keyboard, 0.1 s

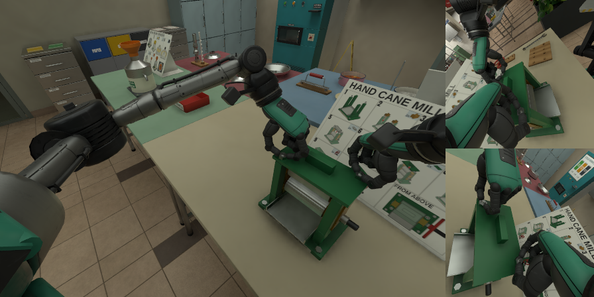R 267 316 272, 0 100 -1, -1 1 100, 4, tips 16 34 107, 19 61 108, 7 45 63, -10 43 56, -22 42 51. L 127 315 344, 1 100 0, -82 1 58, 4, tips 22 -34 107, 18 -61 109, 7 -45 63, -10 -43 56, -22 -42 51. Base. Head 26 33. Camera 1308, -3 64 77, 100 5 0

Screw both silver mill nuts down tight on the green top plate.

R> x4 L> e4 x4
